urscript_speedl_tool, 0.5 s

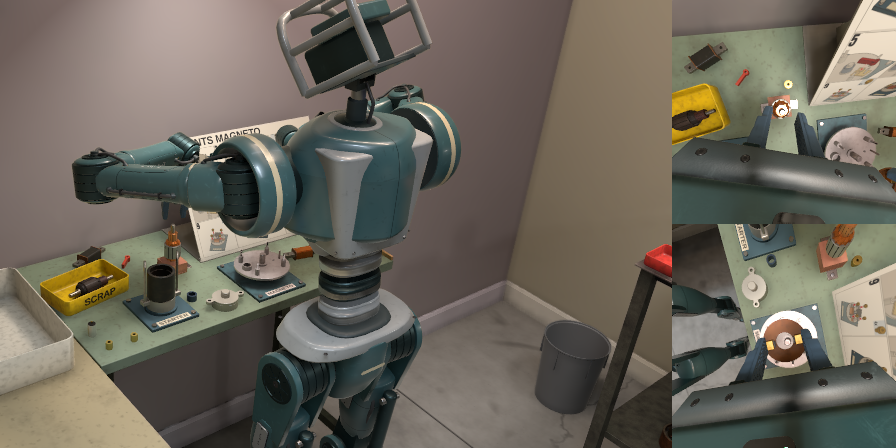R -88 904 1741, -28 93 -23, -64 0 77, 47. L -294 907 1740, -13 94 33, 93 0 37, 32. Base. Camera 1891, 5 46 89, 99 -11 0

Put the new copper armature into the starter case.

speedl(in_tool([0.000, 0.000, 0.000, 0.00, 0.00, 0.00]), a=5) # right
rq_move(168) # right
speedl(in_tool([-0.002, 0.005, 0.008, 0.01, 0.01, -0.02]), a=5) # left
rq_move(180) # left
set_base([0.000, 0.000, 0.000])
